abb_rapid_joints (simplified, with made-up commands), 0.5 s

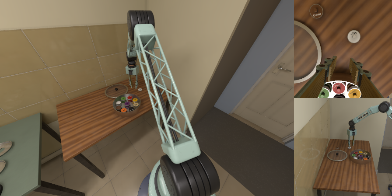R joints 21 52 77 1 51 35, 900 -328 117, -1 1 -100, -83 -56 0, 44. Torso joints 151. Base. Camera 46 157 769, 59 -47 -65, -62 -78 0
MoveAbsJ [20.8,52.5,77.0,0.6,51.3,34.9], v10, fine, tool0;
g_MoveTo 44.1;
Set_torso [151.3];
Set_base [0.0,0.0,0.0];

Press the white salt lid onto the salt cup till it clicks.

MoveAbsJ [25.2,58.6,67.4,-0.1,53.9,30.9], v300, fine, tool0;
